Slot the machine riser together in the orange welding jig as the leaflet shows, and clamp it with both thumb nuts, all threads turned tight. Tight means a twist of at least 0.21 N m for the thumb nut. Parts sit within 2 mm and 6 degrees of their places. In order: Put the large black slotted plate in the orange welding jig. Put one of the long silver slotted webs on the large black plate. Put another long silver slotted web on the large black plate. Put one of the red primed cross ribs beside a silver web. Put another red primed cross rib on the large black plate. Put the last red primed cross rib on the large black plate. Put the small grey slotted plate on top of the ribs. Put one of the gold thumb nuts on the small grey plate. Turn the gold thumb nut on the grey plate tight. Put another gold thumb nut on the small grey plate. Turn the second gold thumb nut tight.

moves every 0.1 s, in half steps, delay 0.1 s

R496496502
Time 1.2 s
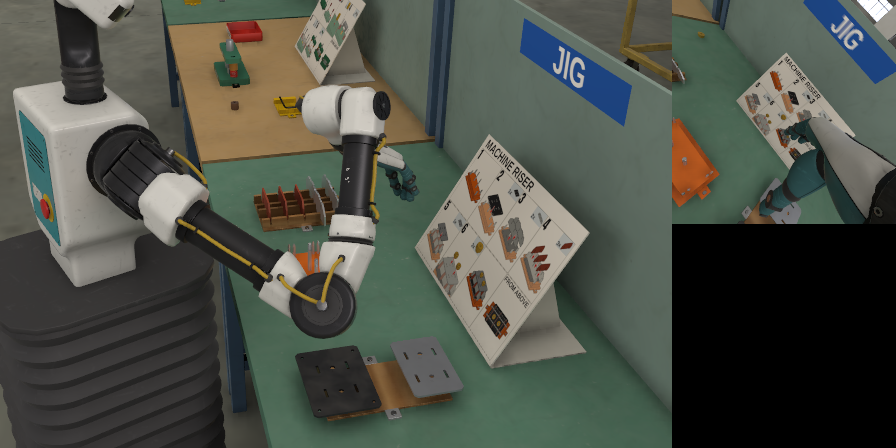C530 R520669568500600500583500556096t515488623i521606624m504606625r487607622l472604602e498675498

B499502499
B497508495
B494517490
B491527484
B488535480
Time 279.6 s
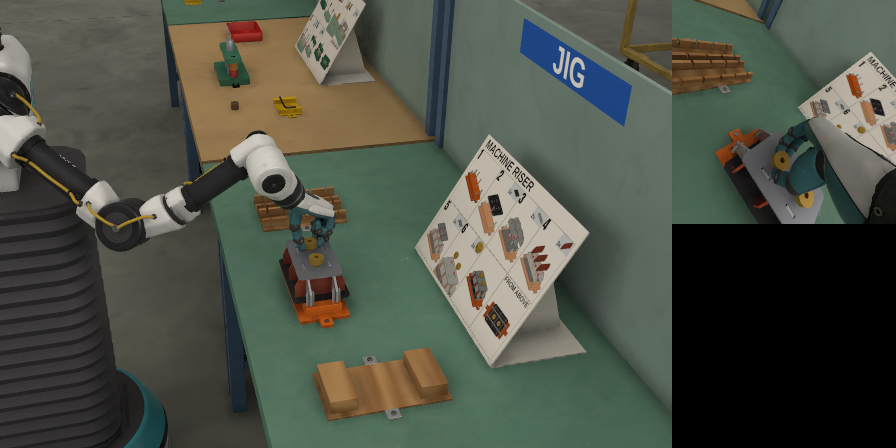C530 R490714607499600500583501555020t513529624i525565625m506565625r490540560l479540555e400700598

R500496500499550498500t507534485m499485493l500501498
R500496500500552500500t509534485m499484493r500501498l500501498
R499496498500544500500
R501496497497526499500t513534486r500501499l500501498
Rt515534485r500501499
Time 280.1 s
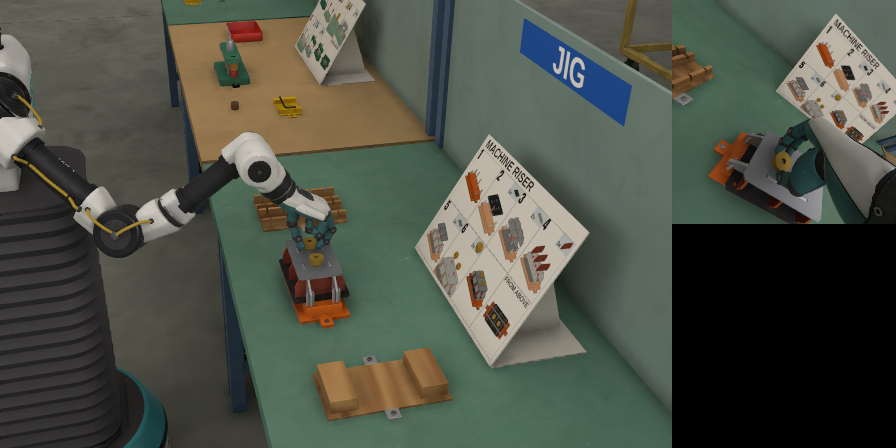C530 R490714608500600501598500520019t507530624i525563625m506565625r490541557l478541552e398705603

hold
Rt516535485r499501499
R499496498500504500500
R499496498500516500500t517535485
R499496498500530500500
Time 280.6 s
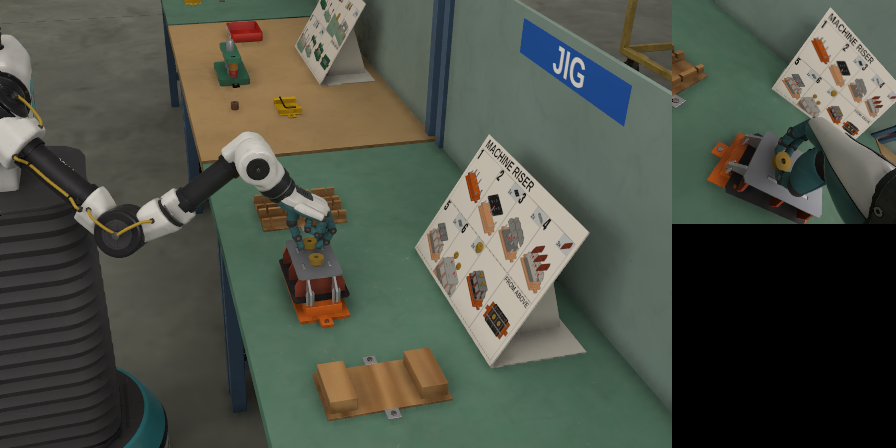C530 R490714608500600500598500518020t509529624i525563625m506565625r490543556l478542550e398706604

R499496498498542501500
R499496498498544501500t517536484m499483492r500501500
R499496498498544501500
R499496503500544500500t518535484i496483494m499487494
R498496505499544498500
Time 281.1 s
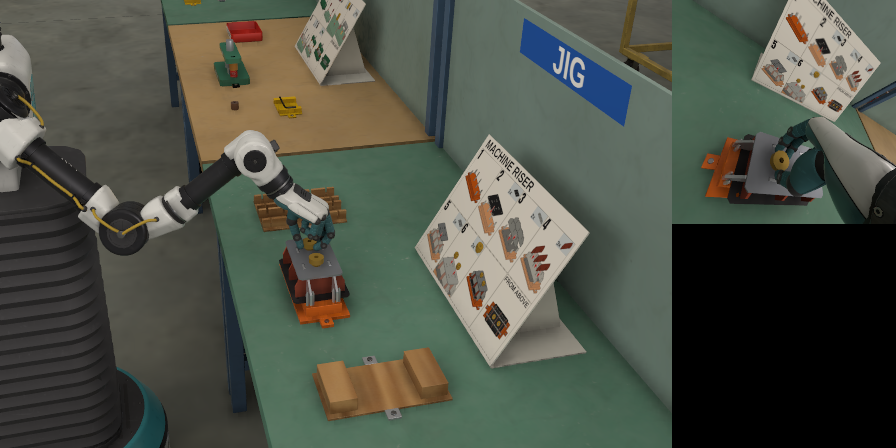C530 R491715607499600500599501485018t510530624i525564625m506562624r490543556l478542550e399707612

R498496505499542498500
R499496507500530500500t519535484i496480492m500492496
Rt519534484i496480492m500495498
hold
hold
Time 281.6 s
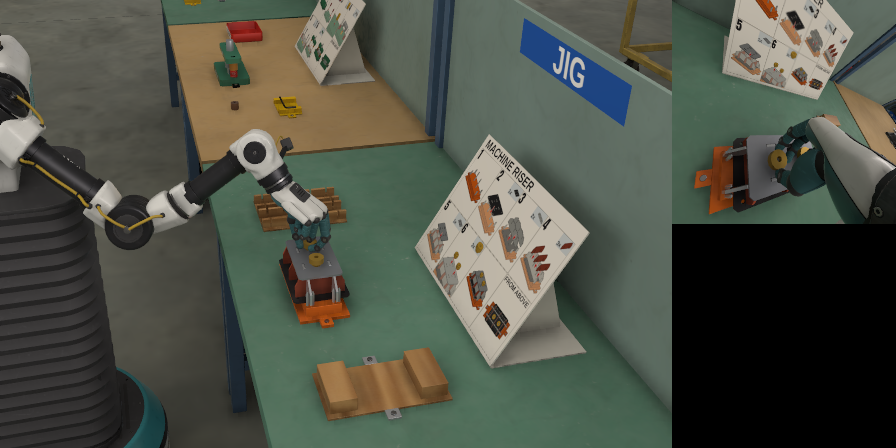C530 R490715606499600500592501462014t510532623i525565625m505558622r490543556l478542550e400707616

Rt513521493i497487496m500497499
Rt502504499i500498499m500499499
Rt500498500i501502500m500501500
Rt501496500i501504500m500503500
Rt504492500i500508500m500509501r500499501l500499501
Rt507489501i499508500m501514502r500500503l501497503
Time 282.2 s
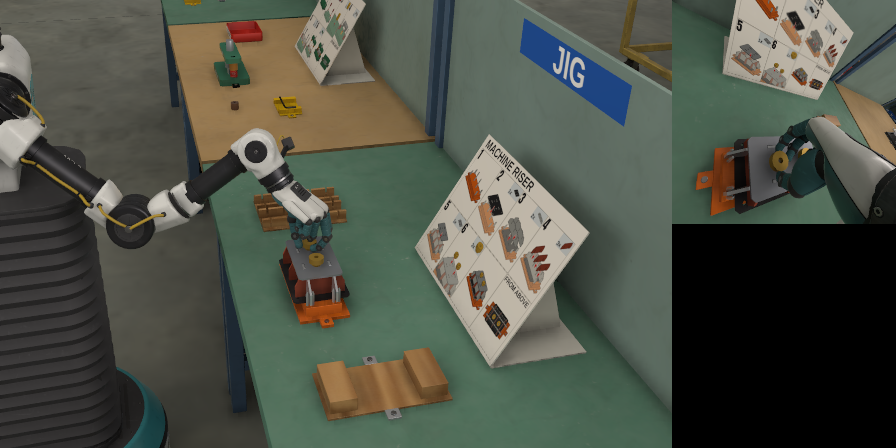C530 R491715607499600500592501462025t508526623i525569625m505562623r490543556l478542551e400707617

Rt508491501i499504500m502515502r500499504l500499504
Rt504496501i499501500m501508502r501497505l501498504
R497486499t502501500m501501501r500498506l501499505
R496464500499502498500t500502500r500500504l501499504
R494440501499502494500m500498500r500501503l500500503
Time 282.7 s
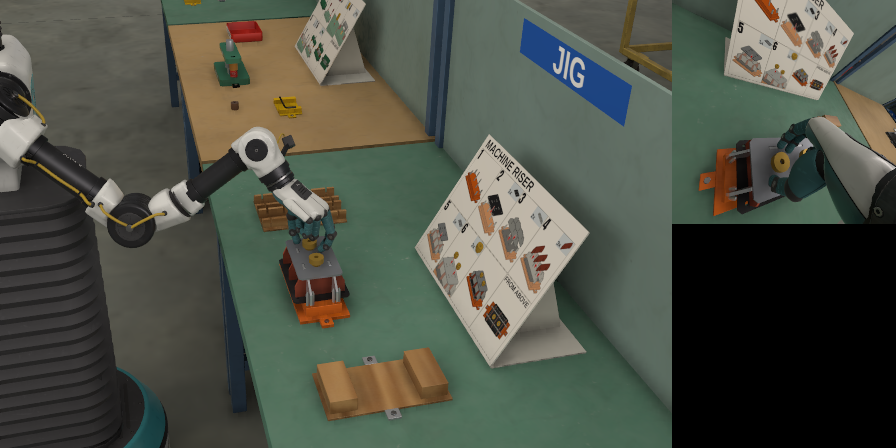C530 R491713607499600500592501461040t515519624i524573625m506574625r490540563l479539557e400707617

R484428500498500483500r500500502l500500502
R476428497497500474500
R469438494496500468500
R470450496495500466500
R471460498494500469500
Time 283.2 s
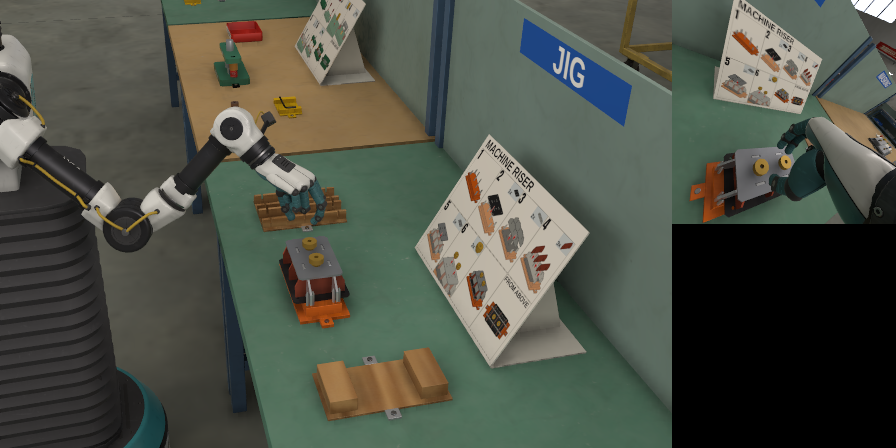C530 R486696606522597497590479461038t515520624i524573625m506573625r490541566l478539559e396710613

R477466499495500475500
R482474501497500481500
R488482500499500487500
R494490501
hold
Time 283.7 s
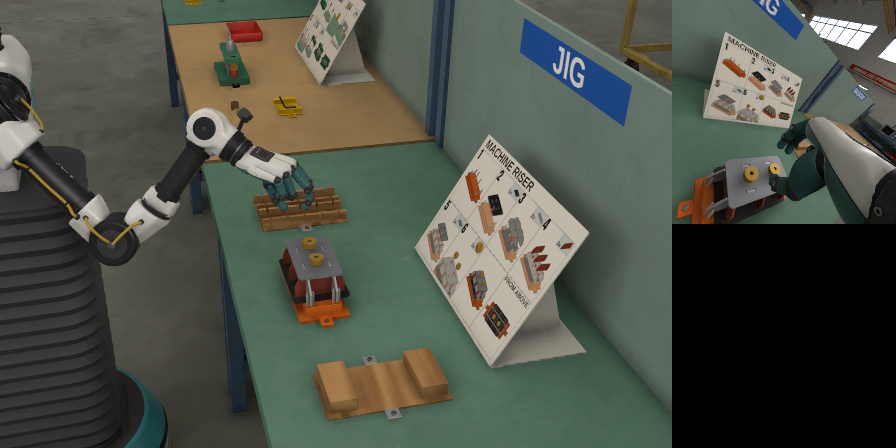C530 R483691605537593496585464462038t515520624i524573625m506573625r490541566l478539559e392714610

hold
hold
hold
hold
hold
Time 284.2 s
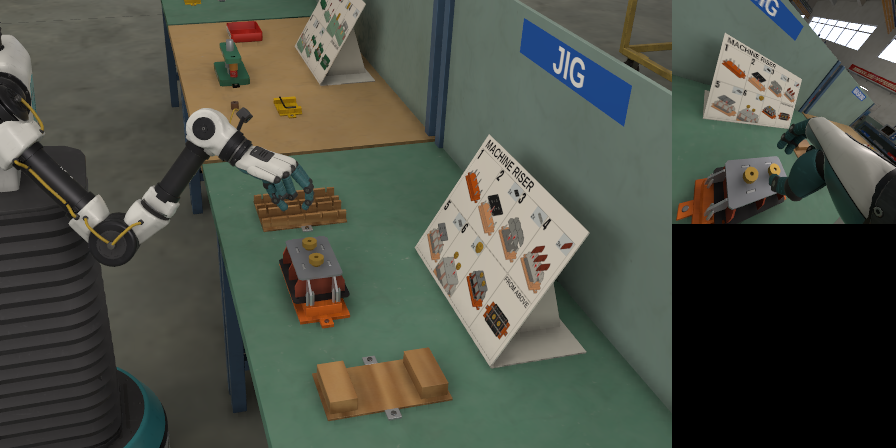C530 R483691605537593496585465462038t515520624i524573625m506573625r490541566l478539559e392714610

hold
hold
hold
hold
hold
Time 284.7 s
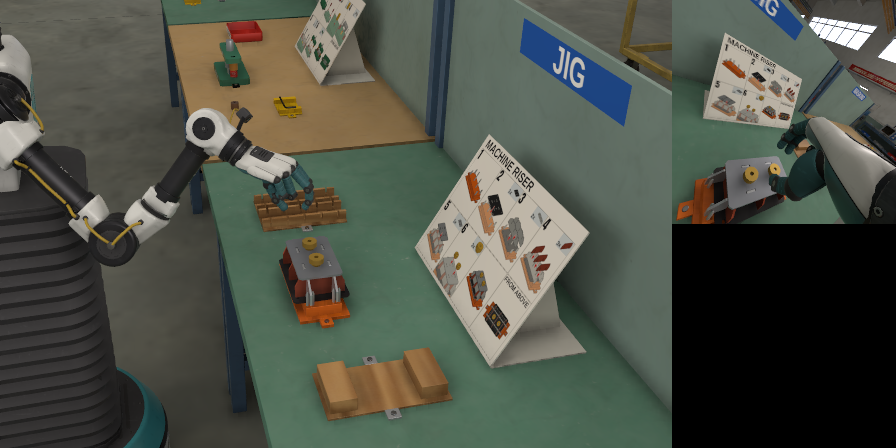C530 R483691605537593496585465462038t515520624i524573625m506573625r490541566l478539559e392714610

done
